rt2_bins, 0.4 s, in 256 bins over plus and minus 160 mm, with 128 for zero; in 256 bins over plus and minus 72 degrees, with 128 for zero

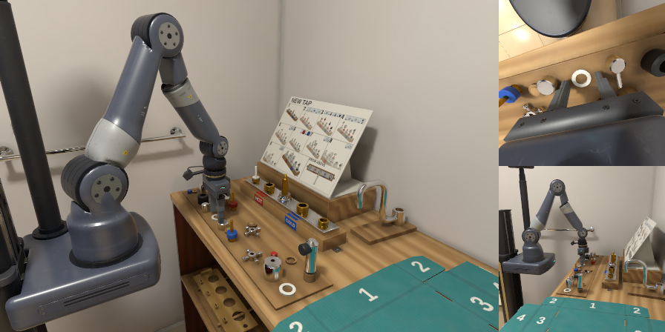R 394 109 31, 0 0 -100, 0 100 0, 50. Base. Camera 51 -730 510, 46 82 -34, 87 -49 -1

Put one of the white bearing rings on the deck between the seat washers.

0 128 128 121 128 128 128 139 128 128 128
